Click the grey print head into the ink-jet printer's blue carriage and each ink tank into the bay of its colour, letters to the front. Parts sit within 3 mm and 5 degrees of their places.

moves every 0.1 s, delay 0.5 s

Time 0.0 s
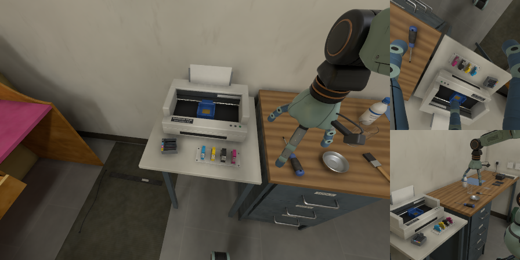C551 R559588315500600500401500512142t500418647i571541647m429541647e551502232

hold
B501502500
B505507499
B509513499
B514520498
B518526497
B521530497
B522533497
B523534497
B523533497
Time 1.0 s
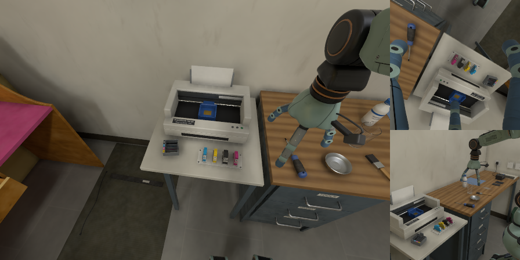C551 R559588315500600500401500512142t500418647i571541647m429541647e550502232

B523532497
B521530497
B518526497
B514521498
B510515499
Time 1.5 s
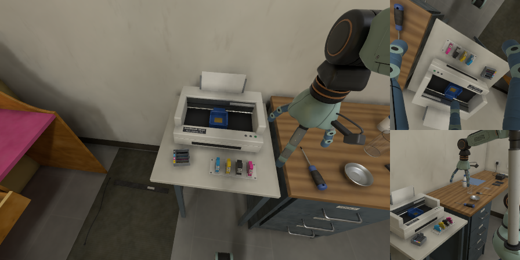C551 R559588315500600500401500512142t500418647i571541647m429541647e552502230

B506508499
hold
hold
hold
hold
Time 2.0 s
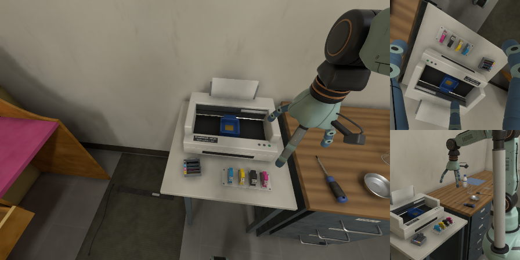C551 R560588315500600500401500512142t500418647i571541647m429541647e551502231

hold
hold
hold
R497500502500505500500t500504500i496498500m504498500
R493500506500511500500t500512500i490494500m510494500
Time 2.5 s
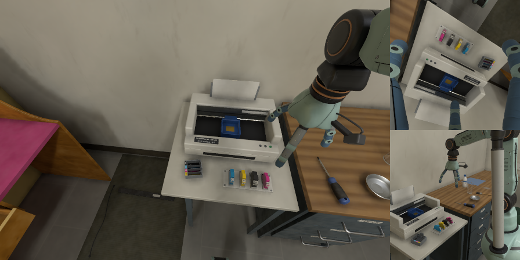C551 R559588315500600500401500512142t500418647i571541647m429541647e551502232

R487501511500519500500i490494500m510494500
R483502514500526500500t500509499i491495499m509495499
R479503515500530500500t500506500i491495500m509495500
R477504515500532500500t500506500i490495500m510495500
R477505515500534501500t500506500i490494500m510494500
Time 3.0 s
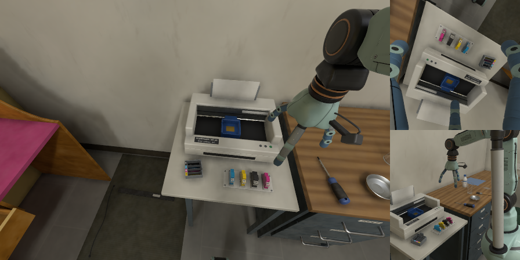C551 R558588316500600500402500520136t500424647i566538647m434538647e551502233

R476506515500534501500t500507500i490494500m510494500
R476508513500533500500t500507500i490494500m510494500
R476509512500533500500t500508500i490494500m510494500
R476511511501532501500t500508500i490494500m510494500
R477512511501531501500t500509500i490494500m510494500
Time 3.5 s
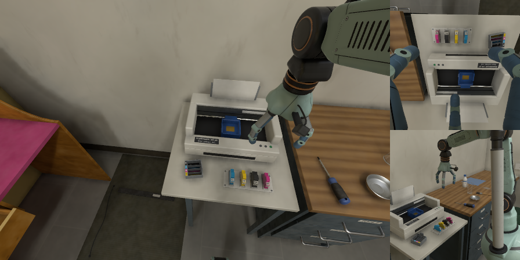C551 R547590324501600500428501569104t500437647i550529647m450529647e551504241

R478513509500530500500t500509500i489494500m511494500
R478514508500530500500t500511500i489494500m511494500
R479515507501529501500t500512500i489494500m511494500
R479517506500528501500t500512500i494496500m506496500
R481518505500526500500t500512500i495497500m505497500
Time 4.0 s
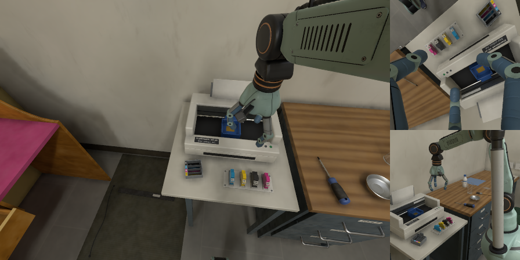C551 R534595331500600500480500598073t500449647i536520647m464520647e549506249

R481520505500526500500t500512500i496498500m504498500
R482522505500526500500t500504499i493496498m507496498
R484522504500524500500t500515494i478487489m522487489
R485523503501523501500t500506498i494496497m506496497
R486525502501522501500t500515494i486492491m514492491
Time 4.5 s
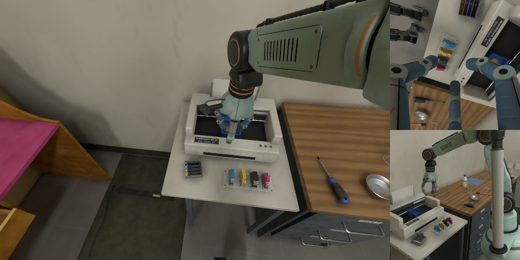C551 R523604334500600500532500595041t500467647i523513647m477513647e545509257

R487526502500521500500t500496503i512507505m488507505
R488528502500521500500i512507506m488507506
R489529501500520500500
R490530501500519500500
R492531501501518500500
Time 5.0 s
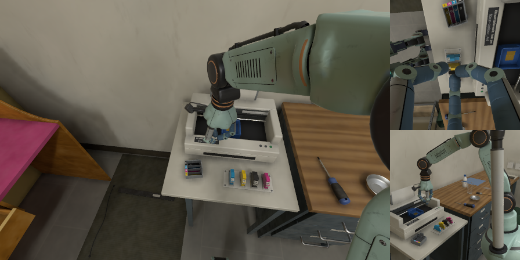C551 R513618336500600500573500568004t500485642i507504640m493503640e541513265

R493533501501518500500
R494534500500517500500
R495535500500516501500
R497536500500514501500
R498535500501512500500
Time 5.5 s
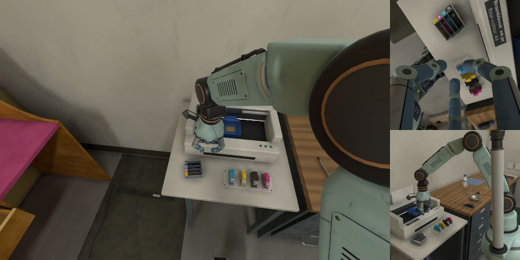C551 R507634337500600500593500537029t500477646i520511647m480511647e536518273

R499532500501509500500
R499526500500505500500
R500518500500503500500
R500510500
R500504500
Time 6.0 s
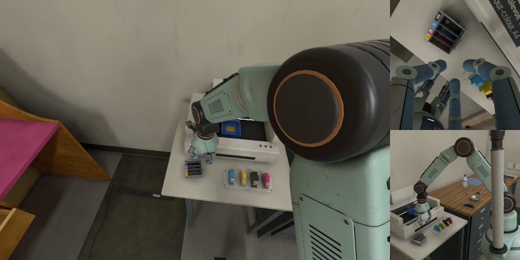C551 R505652337500600500599500513030t500477646i520511647m480511647e531527283

hold
hold
R500503503
R500508505
R501514507
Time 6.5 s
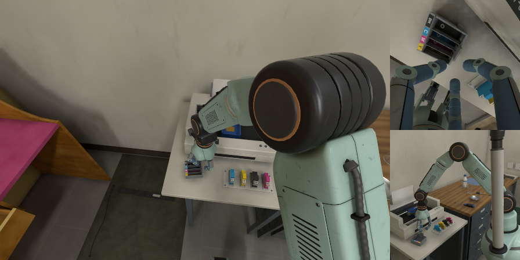C551 R505660337500600500600500508030t500477646i520511647m480511647e530531287

R501517508500499500500
R500517505
R500515502
R500512500
R500508500
hold
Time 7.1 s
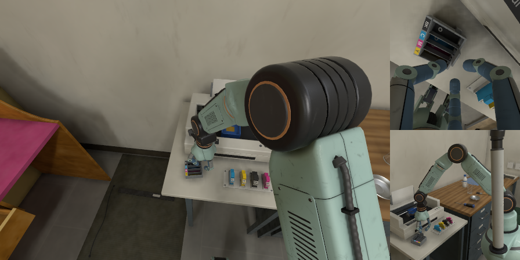C551 R505665340500600500600500508030t500477646i520511647m480511647e529536291

hold
hold
R500500500t500504500i495498500m505498500
hold
Rt500504501i495497500m505497500
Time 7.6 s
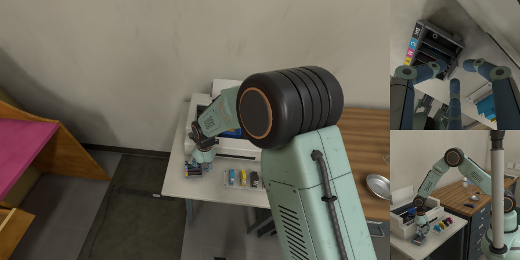C551 R505671341500600500600500508030t500477646i520511647m480511647e528539294

Rt500504501i495497500m505497500
Rt500505500i495497500m505497500
Rt500506500i495497500m505497500
Rt500506500i495497500m505497500
Rt500506500i495497500m505497500
Ri495497499m505497499
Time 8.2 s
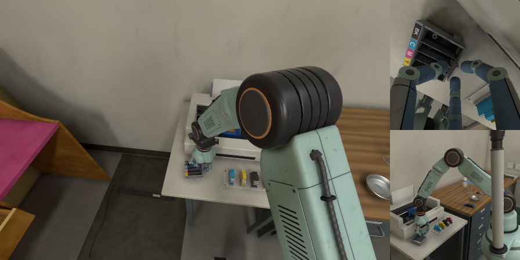C551 R505671341500600500600500508020t500481647i515509647m485509647e528539294

Rt500502499i498498499m502498499
Rt500514492i484490489m516490489
Rt500526483i471482474m529482474
Rt500533475i465478462m536478462
Rt500531476i465479463
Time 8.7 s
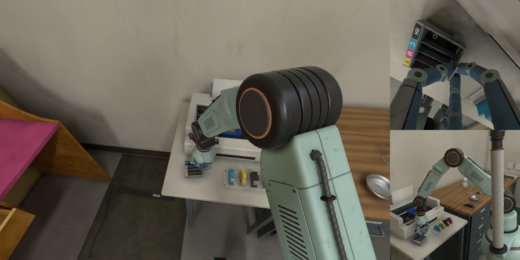C551 R505671341500600500600500508004t500489648i508505648m492505648e528539294

Rt500531477i466479464m534479464
hold
R500498500
R500494500
R503486500500496500500
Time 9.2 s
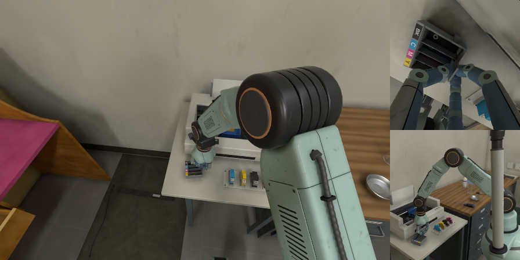C551 R505671341500600500600500508000t500491646i505504645m495504645e528539294

R507475501500491500500
R512464502500484500500
R518457504500478500500
R523453509500474500500
R526454514500472500500
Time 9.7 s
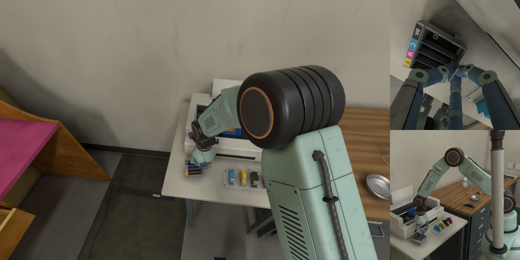C551 R506667341500600500599500513000t500491646i505504645m495504645e529537292

R527459520499471500500
R528463526499471500500
R529469532500472500500
R530476536500472500500
R529485540500472500500
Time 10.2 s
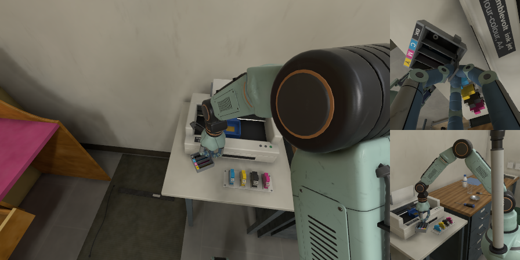C551 R516646345500600501587500550000t500491646i505504645m495504645e537525283

R529494544500471500500
R525506540500473499500
R519517533501476499500
R511519522501483500500
R506516511501490500500
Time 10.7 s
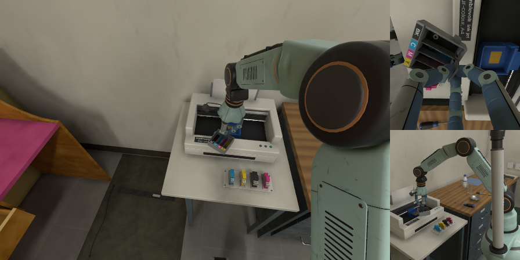C551 R533630365499600500545501589000t500491646i505504645m495504645e544528286

R502510503
hold
R499500500500500500500
hold
R500500500
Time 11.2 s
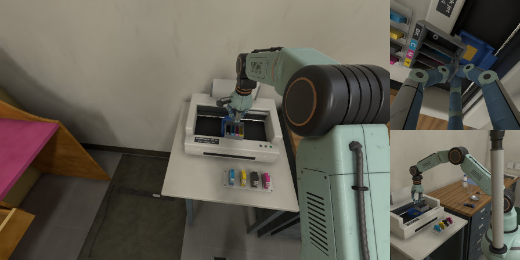C551 R541638377500600500513500599000t500491646i505504645m495504645e547541298

R500500502
R500501507
R500503514500499500500
R501505523
R501506529500499499500
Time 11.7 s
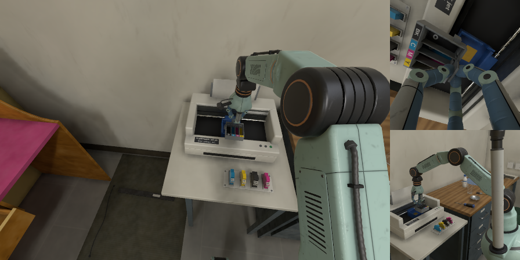C551 R541638377500600500513500599000t500491646i505504645m495504645e547541298

R501508530499499499500
R500508526
R501509519
R501510511
R500511505
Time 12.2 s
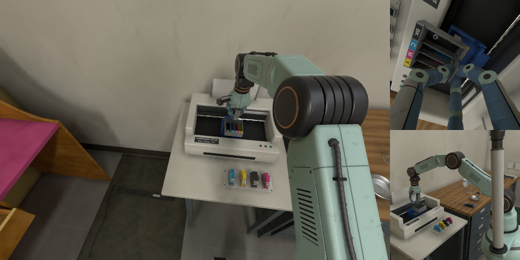C551 R541640387500600500512500599000t500491646i505504645m495504645e546551304

R500511501501499500500
R500510500502499500500
R500509499503500500500
R500508499504500499500
R500507499505500499500
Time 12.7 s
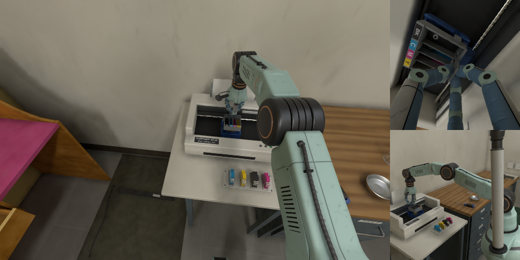C551 R541645395501600499512501599000t500491646i505504645m495504645e546567311

R500506499504500500500
R500504499
hold
hold
Rt500529479i467479465m533479465
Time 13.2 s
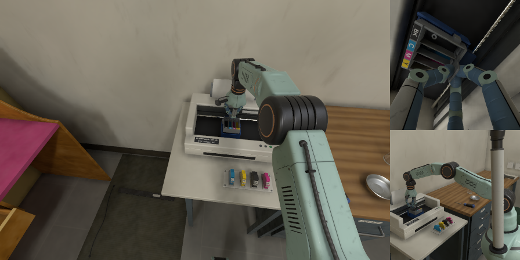C551 R541650396502600505511495599000t500492645i505505645m495505645e546563309

Rt500521485i475483476m525483476
Rt500504496i494494493m506495493
Rt500491501i510503501m490503501
Rt500489502i511505502m489505502
Rt500490502i510504502m490504502
Rt500495501
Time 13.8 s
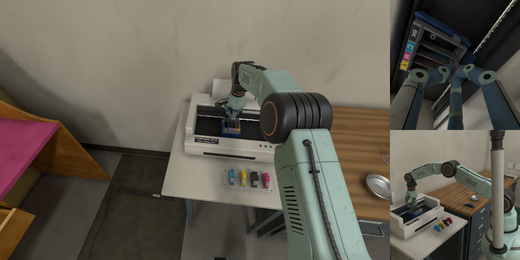C551 R541651395501600506511493599000t500492645i505505645m495505646e546562309

Rt500499500
Rt500501500
R500499500
R500497500t500501500
R500489500
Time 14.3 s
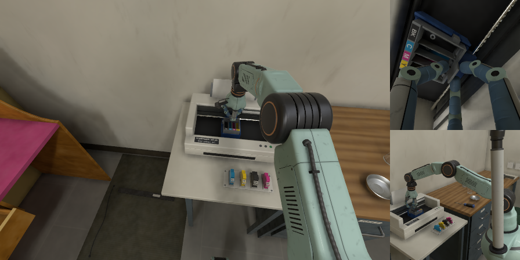C551 R541651395501600506511493599022t500480647i516509646m484509646e546562309

R500482500
R500481496499500500500
R499485490498500500500
R499494483497501500500
R499504478495501501500
R500514483496500501500
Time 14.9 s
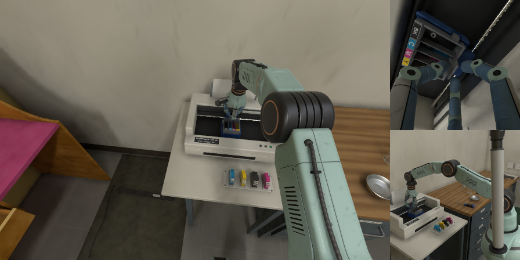C551 R541646395501600507511493599022t500481647i516509646m483510646e546559308

R500520491
R500517496499500500500
R500511499
R500509500
R500509500
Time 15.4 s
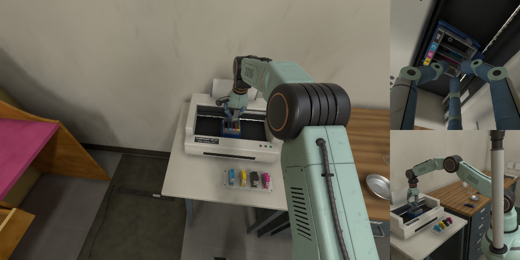C551 R541645387501600501512499599022t500481647i516509646m483510646e546553305

R500509500
R500511500
R500514500
R500515500
R500512500
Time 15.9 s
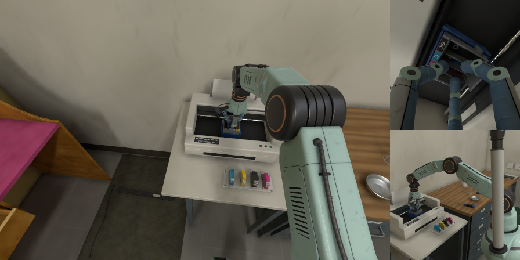C551 R541652386501600500512500599022t500482646i516510646m483510646e546555306

R500512500i501501502
Rt500499501m500501501
hold
hold
R500506500t500497501i502500501m499502501
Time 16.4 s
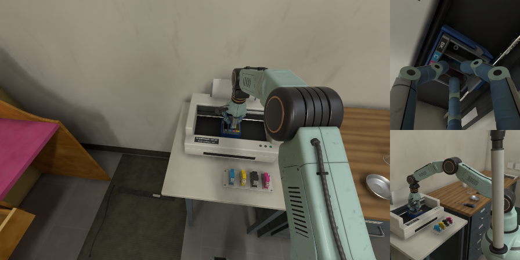C551 R541655387500600501512499599021t500482646i516509646m483509646e546557307

R500502500t500494501i505502501m497503501
R500495500t500493501m496504501
R500487500t500491501i508504501m493505501
R500480500t500496500i504503500m496502500
R501478498500499500500i503502499m497501499
R503479491500495500500
R506481482500491500500m499500500
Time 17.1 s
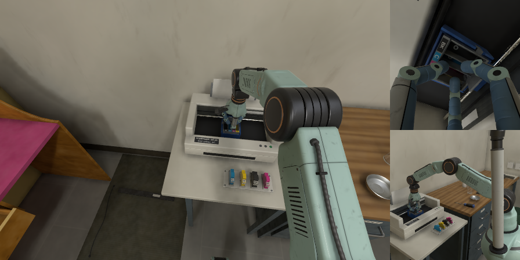C551 R541653386500600500512500599030t500476647i520511647m481512647e546556307

R510486469500485500500
R513491459500480500500
R515496452499476500500
R516499450499475500500
R516503451499476500500
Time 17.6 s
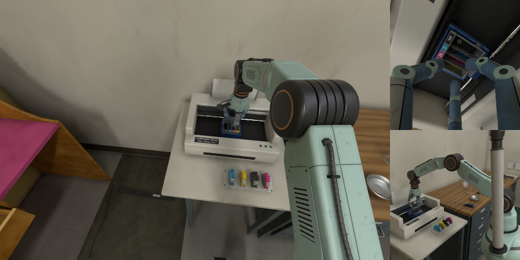C551 R542643382500600501504499600038t500473647i523513646m477513646e547547302

R516505450499475500500
R515508452499475500500
R515511453499476499500
R514517456499478499500
R512523460499480500500
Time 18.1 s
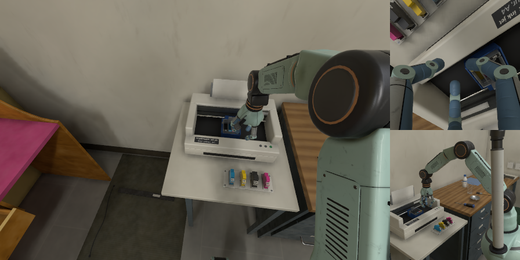C551 R551642357500600501462499593038t500473647i524514646m477513647e551528287

R509526470499485500500
R507525480500491500500
R503520490500495500500
R501512496
R500505500
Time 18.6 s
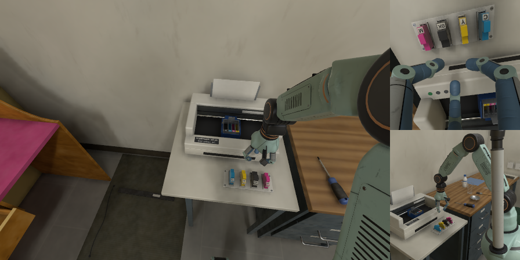C551 R558650333500600501427500568038t500473647i524514646m477513647e554520277

R500502500
hold
hold
R500503500
R501508499
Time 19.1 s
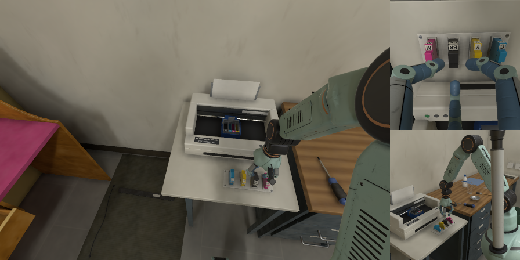C551 R560658327500600500421500561038t500473647i524514646m477513647e556523280

R502513499499499500500
R502516499
R501516499
R500514499t500506500i496498501m505497500
R500510499
R500507500t500506500i496498500m505497500
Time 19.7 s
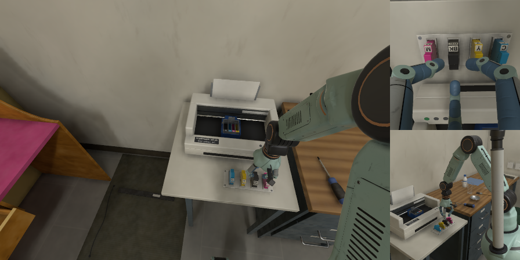C551 R560662327500600500420500561038t500473647i524514646m477513647e556525283

Rt500506500i495497500m505497500
R500501500t500506500i495497500m505497500
Rt500506500i495497500m505497500
Rt500501499i499499499m505497499
Rt500504498i496497498m503498498
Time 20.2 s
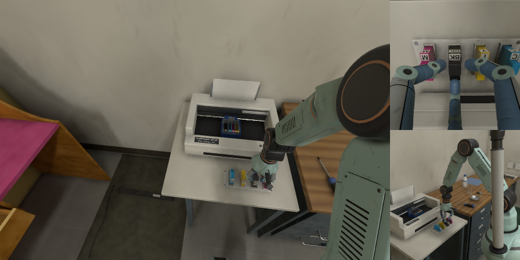C551 R561668327500600500420500560028t500479647i520512647m481511647e557529287

Rt500507497i491495496m507496496
Rt500510496i488493494m509495495
Rt500508496i490494495m508496496
Rt500507497
Ri491493496
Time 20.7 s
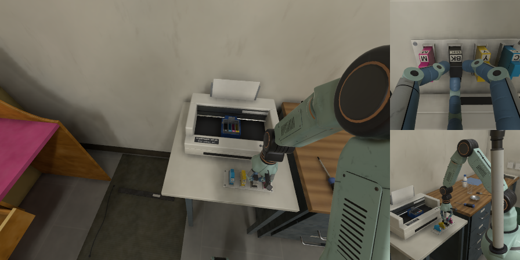C551 R561669327500600500420500560020t500483647i518511647m486508647e557529287

hold
R500497500
R500492500
R499483501
R499474503
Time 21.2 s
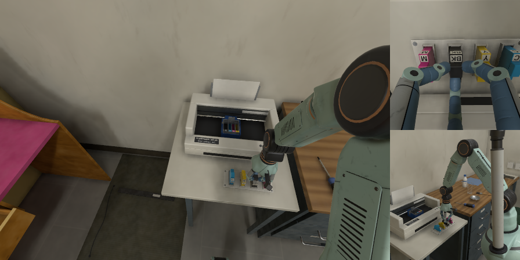C551 R561669327500600500420500560018t500484647i517511647m486508646e557529287

R497465508
R494460514
R490459521
R487462528t500508497i490492495m508495496
R485468535t500509496i489491494m509494495
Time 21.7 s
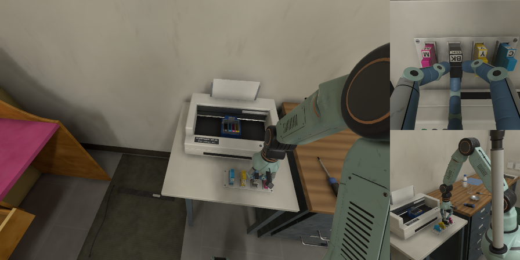C551 R560660327500600500420500560019t500484647i517510647m486508646e556525283

R483473539t500510495i488491493m510494494
R482479542
R480483544500499500500m510494495
R480488545t500510496
R479492547
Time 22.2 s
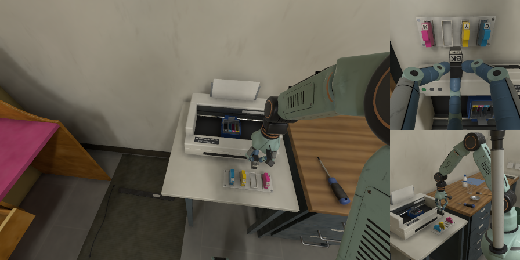C551 R555641340500600500420500560018t500484647i517510647m487508646e553519276

R479496547
R479500546
R481507543
R484513537
R489518527
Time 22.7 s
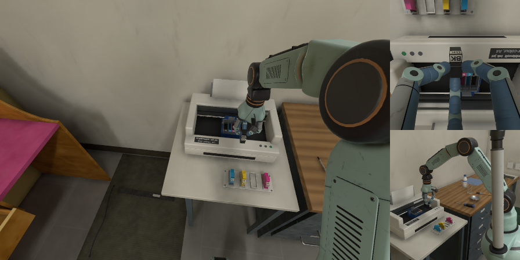C551 R544632363500600499420501560018t500484647i517510647m487508646e548529288

R493519516
R497514507
R500509502
hold
hold
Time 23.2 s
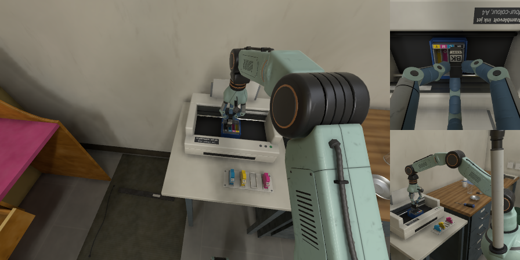C551 R535637384500600498420501560018t500484647i517510647m487508646e543549302

hold
R500501500499500501500
R501503501498500501500
R502505502498500501500
R501505502
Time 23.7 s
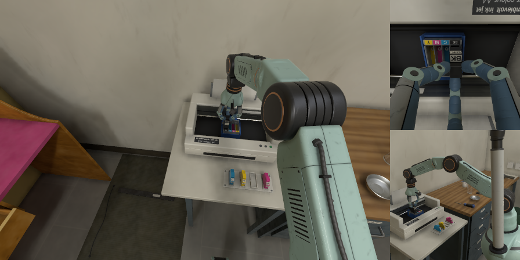C551 R534641386500600499420501560018t500484647i517510647m487508646e543552304

R500505501
R500505500
R500506500i489490494m509495495
R500506500
R500505500
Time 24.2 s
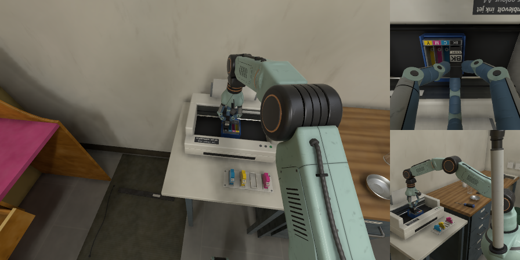C551 R535643386499600497420501560018t500484647i517510647m487508646e543555306

R500505500
R500506500
hold
hold
Ri489492494m507496497
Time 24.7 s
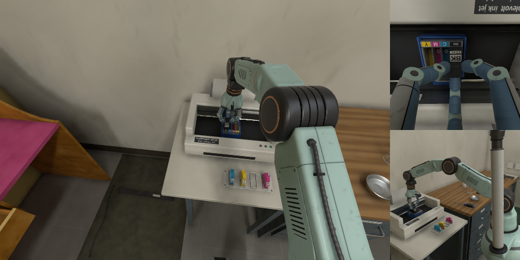C551 R535646386499600497420501560018t500484647i517509647m487507646e543556306

R500501500t500504498i495496498m503498499
R500500500t500499500i501500500m499500500
R500498500i501500500
R500496500t500498500i502501500m498501500
R500493500500499500500t500496500i504502500m496502500
R501491500500496501500t500489499i508505499m492505500
R502492500500491501500t500492499i505503499
R503494500500486500500i502501500m495503501
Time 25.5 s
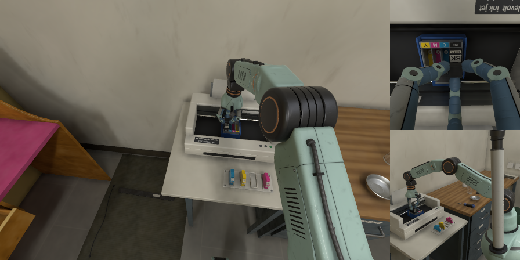C551 R535646386499600497420501560021t500482647i519510647m486508646e543556306

R503495500500483500500i499500500m497502501
R504497500500481500500
R504500500500481500500t500501500
R504503500500481501500
R503505500500483501500
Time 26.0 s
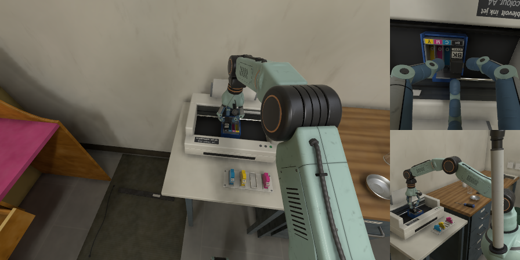C551 R535643386499600497413500549038t500472646i525514647m478512646e544555306

R502508500500489500500
R501511500500495500500
R501511500
R500510500
R500510500
